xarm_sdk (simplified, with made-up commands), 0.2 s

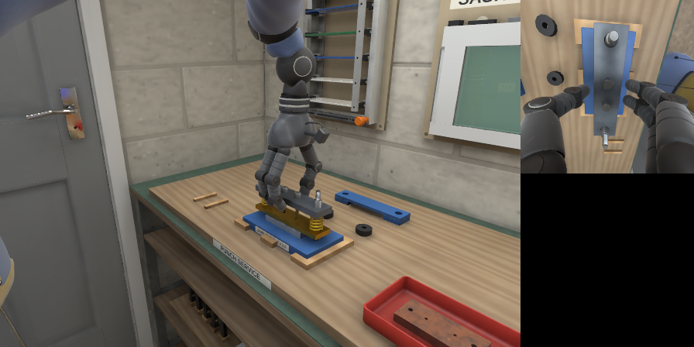R 722 73 877, -4 -1 -100, -94 -34 4, 59, tips 0 -41 176, 15 40 178, -15 39 178. Camera 450 -556 1170, 29 90 -34, 95 -32 -2
arm.set_servo_cartesian([721.8, 73.0, 877.4, 177.8, 0.0, -70.1])
arm.set_gripper_position(327)
arm.move_thumb(0.0, -41.4, 176.3)
arm.move_index(15.2, 39.7, 178.1)
arm.move_middle(-15.2, 39.5, 178.1)

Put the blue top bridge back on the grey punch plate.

arm.set_servo_cartesian([721.9, 72.5, 884.6, 177.8, 0.0, -70.1])
arm.set_gripper_position(328)
arm.move_thumb(0.0, -41.9, 176.3)
arm.move_index(15.2, 40.0, 178.1)
arm.move_middle(-15.2, 39.7, 178.0)
